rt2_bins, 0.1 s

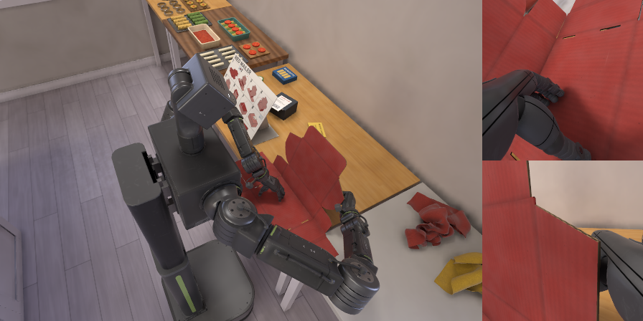R 526 -138 957, -9 82 -56, 96 22 17, 0, tips 10 40 102, 17 38 104, 3 44 107, -11 41 102, -23 42 92. L 352 23 838, -6 0 -100, -77 64 4, 75, tips 13 5 104, 18 -83 106, 4 -82 105, -10 -85 102, -23 -83 89. Base. Camera -75 -518 1884, 30 57 -77, 89 -45 1

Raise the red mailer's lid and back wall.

0 142 125 115 128 128 124 255 128 128 128 128 128 128 128 128 128 128 128 128 128 128 128 128 128 128 128 128 128 15 128 128 128 128 128 128 128 128 128 128 128 128 128 128 128 128 128 128
